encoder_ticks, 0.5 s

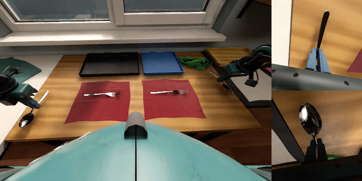R joints 77 77 -83 92 -97 67 -170, 494 -462 39, 30 3 -95, -10 100 0, 6. L joints 75 94 -84 116 88 -82 24, 330 447 40, 0 -1 -100, 5 -100 1, 6. Torso joints 312. Base. Head 0 52. Camera 105 0 433, 62 0 -78, 0 -100 0
2921,2924,1104,3097,949,2807,119,6,2906,3120,1096,3364,3049,1113,2326,6,312,0,0,2048,2048,2634

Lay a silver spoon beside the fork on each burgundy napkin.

2947,2916,1122,3159,908,2870,277,0,2925,3088,1135,3386,3062,1057,2297,0,312,0,0,2048,2048,2634
